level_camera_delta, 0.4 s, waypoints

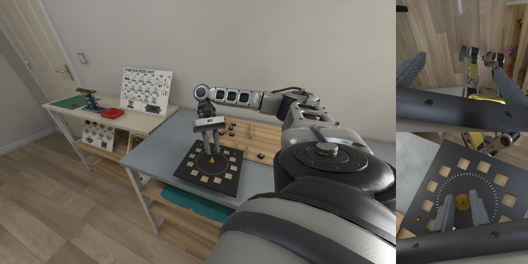R 54 328 362, 16 81 -56, -96 1 -27, 25. L -425 111 -88, 0 100 0, 66 0 75, 110. Base. Head -49 34. Camera 428, 0 57 82, 100 0 0

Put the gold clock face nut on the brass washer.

R500526499500499502475 L500500500 B500500500
